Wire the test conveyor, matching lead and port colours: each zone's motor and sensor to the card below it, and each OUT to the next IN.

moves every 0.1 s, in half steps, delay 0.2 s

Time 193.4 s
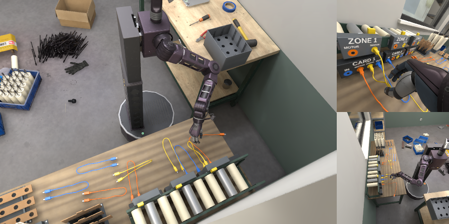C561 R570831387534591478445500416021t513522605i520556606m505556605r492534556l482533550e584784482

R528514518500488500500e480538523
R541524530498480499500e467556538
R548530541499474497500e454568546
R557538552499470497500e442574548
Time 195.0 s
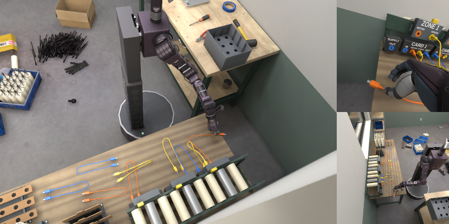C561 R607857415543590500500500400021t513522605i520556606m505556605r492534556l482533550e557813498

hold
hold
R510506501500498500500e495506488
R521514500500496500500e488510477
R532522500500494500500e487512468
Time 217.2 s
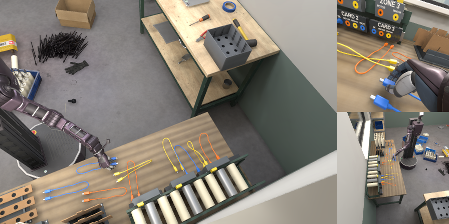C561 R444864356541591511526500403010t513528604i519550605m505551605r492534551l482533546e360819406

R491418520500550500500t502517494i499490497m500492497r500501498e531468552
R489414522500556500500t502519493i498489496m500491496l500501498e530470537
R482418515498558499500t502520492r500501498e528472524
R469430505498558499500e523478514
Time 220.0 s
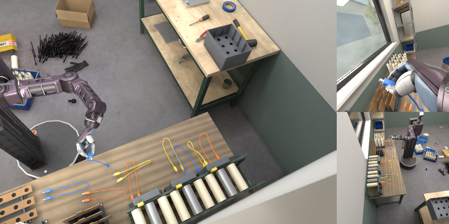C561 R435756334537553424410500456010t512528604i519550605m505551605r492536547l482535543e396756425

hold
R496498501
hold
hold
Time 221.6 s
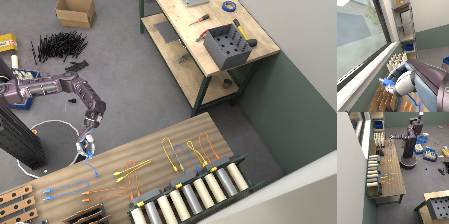C561 R435755334537553424410500456010t512527605i520549605m506550605r492536547l482535543e396756425

hold
hold
hold
hold
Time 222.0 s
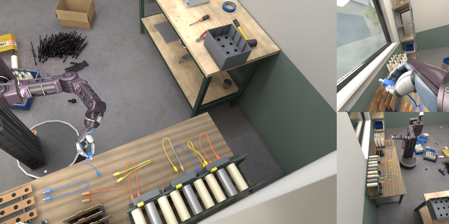C561 R435755334537553424410500456010t512527605i520549605m506550605r492536547l482535543e396756425

hold
hold
hold
hold
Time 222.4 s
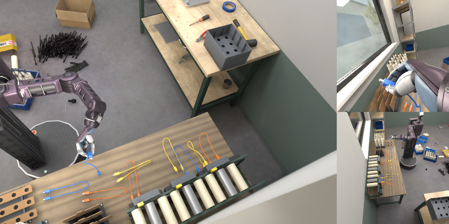C561 R435755334537553424410500456010t512527605i520549605m506550605r492536547l482535543e396756425

Rt503515495i499493498m499493497
hold
hold
hold
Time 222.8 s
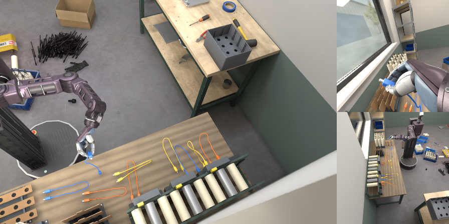C561 R435755334537553424410500456010t512527605i520549605m506550605r492536547l482535543e396756425

hold
hold
hold
hold
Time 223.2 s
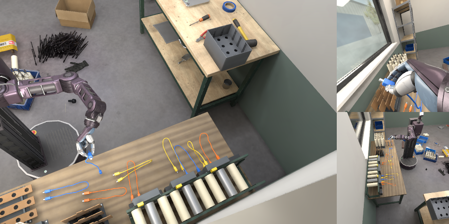C561 R435755334537553424410500456010t513527605i520550606m505550605r492536547l482535543e396756425

hold
hold
hold
hold
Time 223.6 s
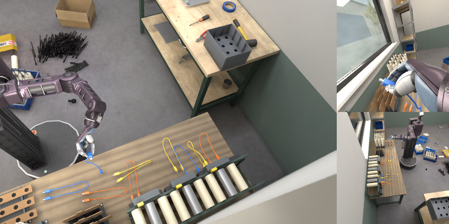C561 R435755334537553424410500456010t513527605i520550606m505550605r492536547l482535543e396756425

hold
hold
hold
hold
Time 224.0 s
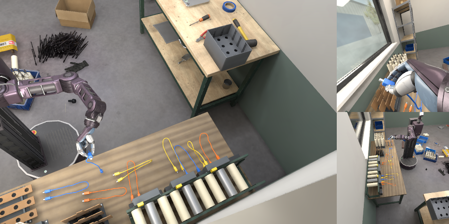C561 R435755334537553424410500456010t513527605i520550606m505550605r492536547l482535543e396756425

R492498510
R488498517
R487498521
R487498519
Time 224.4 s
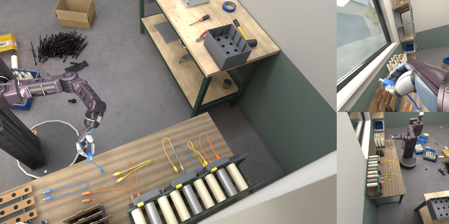C561 R434755334537553424410500456010t513527605i520550606m505550605r492536547l482535543e396756425

R492498512
R494498506
R493498508
R488498517
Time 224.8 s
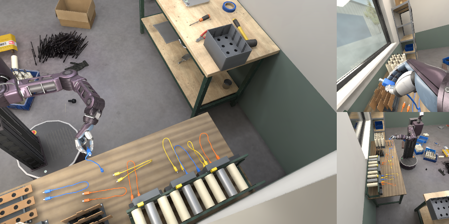C561 R433755338537553424410500456010t513527605i520550606m505550605r492536547l482535543e395756429

R487498521
R487498519
R492498510
hold
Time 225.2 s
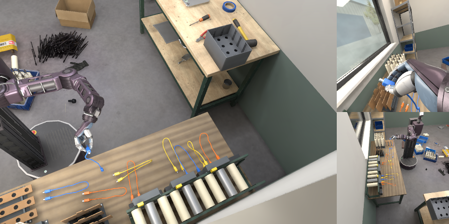C561 R431755340537553424410500456010t513527605i520550606m505550605r492536547l482535543e394757431

hold
Rt501514495i499492497m499494498
hold
R495496503
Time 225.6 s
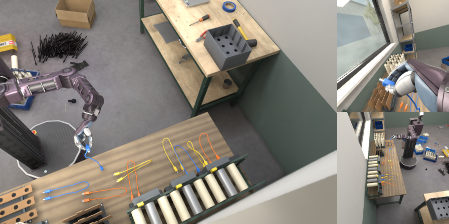C561 R431755342537553424410500456010t513527605i520550606m505550605r492536547l482535543e393757432

hold
hold
hold
hold
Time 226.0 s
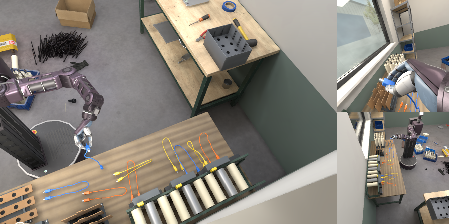C561 R431755342537553424410500456010t512527604i520549605m504551605r492536547l482535543e393757433

B501500500
B505499500
B511498500
B519497501
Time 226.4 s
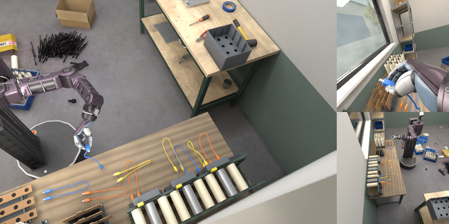C561 R431755342537553424410500456010t512527604i520549605m504551605r492536547l482535543e393757433

R503500503 B526496501
B533494501
B539493501
B545492501
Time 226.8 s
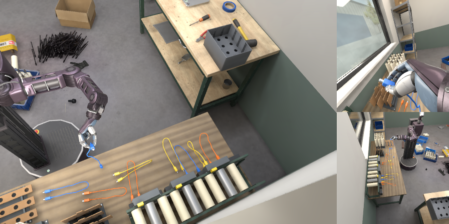C561 R437755344537553424410500456010t512527604i520549605m504551605r492536547l482535543e400757435

B550492501
B555491502
B559490502
B563489502
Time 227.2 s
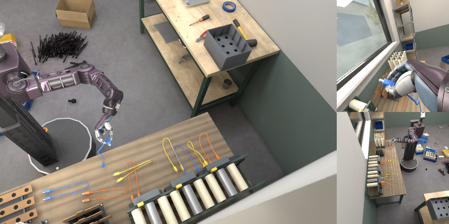C561 R454755350537553424410500456010t512527604i520549605m504551605r492536547l482535543e417757441

B566488502
B568488502
B570488502
B571488502
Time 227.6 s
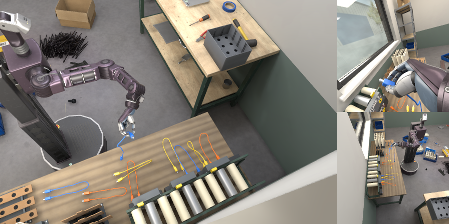C561 R480755360538553424411500455010t512527604i520549605m504551605r492536547l482535543e441757451

B571488502
B571488502
B570488502
B568488502
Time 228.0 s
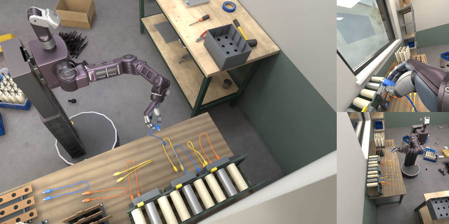C561 R508755371538553425411500455010t512527604i520549605m504550605r492536547l482535543e469757461

B565489502
B562489502
B558490501
B553491501
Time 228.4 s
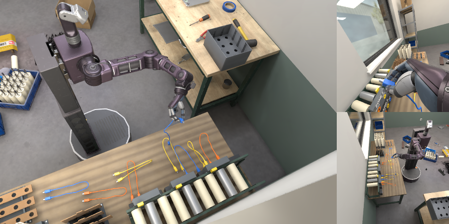C561 R536755382539553425411500454010t512527604i520549605m504551605r492536547l482535543e496757472

B548492501
B543493502
B537493501
B531494501
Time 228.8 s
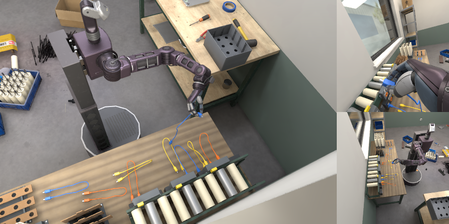C561 R557755390539553425411500454010t512527604i520549605m504551605r492536547l482535543e517757480

B524496501
B517498501
B509499500
hold
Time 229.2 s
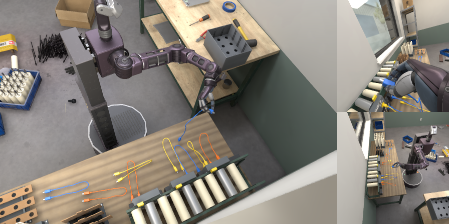C561 R571755396539553425411500454010t512527604i520549605m504551605r492536547l482535543e531757486

hold
hold
hold
hold
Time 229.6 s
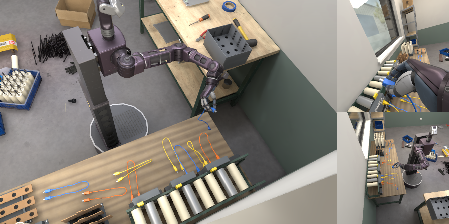C561 R572755396539553425411500454010t512527604i520549605m504550605r492536547l482535543e532757486

hold
hold
hold
R491498503502502501500t503514496i498492497m500493497
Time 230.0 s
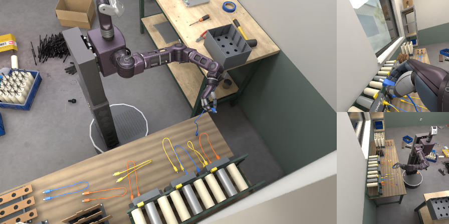C561 R572755396539553425411500454010t512527604i520549605m504550605r492536547l482535543e532757486

R485498506504504501500
R477498505508506502500
R470498503509510505500
R464502501511512506500
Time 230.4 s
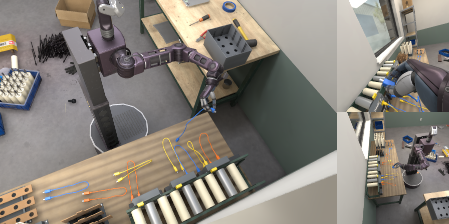C561 R571755397538555425411500455010t513527605i520549605m505550605r492536547l482535543e532756487

R462504500511512506500
R468504502510510503500
R475500505508508502500e501500498
R475498505508508502500e501504496
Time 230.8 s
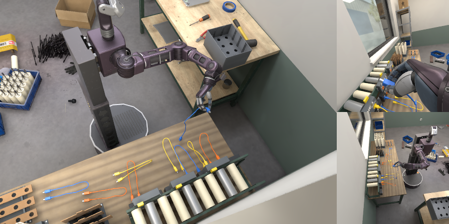C561 R564756397530562427407500462010t513527605i520549605m505550605r492536547l482535543e531754487

R470498501509510505500e504494493
R465502499511512504500t501515495e504488499
R459510497511512504500e500492500
R457540490510508503500e497526501
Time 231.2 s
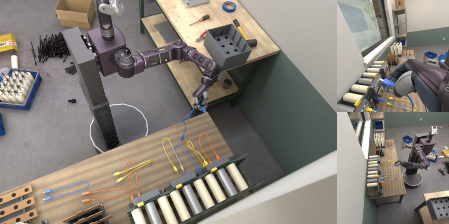C561 R560756398525566429406500467010t513527605i520549605m505550605r492536547l482535543e532754487

R454572481e497562497
R440576466e495568496
R423562454
R414554449t502517494i498491496m500493496
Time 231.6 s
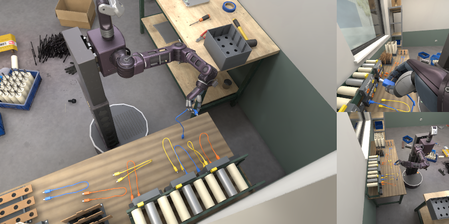C561 R551764396519571432404500472010t512527605i520549605m505550605r492536547l482535543e531758486

R413558451t502519493i498490496m500492496
R417564452t502521492i498489496m500491495
R421570453
R424572454
